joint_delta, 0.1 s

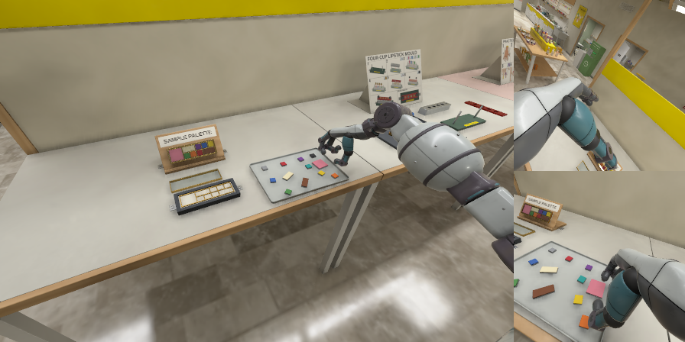R joints 47 58 -6 84 81 -68 -4, 732 -552 47, -5 34 -94, 99 12 -1, 29, tips 24 24 133, 24 92 135, 8 55 93. L joints 125 42 -56 135 48 -115 149, 620 99 581, 76 -48 -44, -53 -85 0, 119, tips 21 14 152, 30 -130 154, 6 -130 154. Torso joints 448. Head -23 40. Camera 210 -33 564, 70 -30 -64, -39 -92 0

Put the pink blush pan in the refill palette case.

R517483484488482506504501t500499500i500500501m500499500 Lt500500500i500500500m500500500
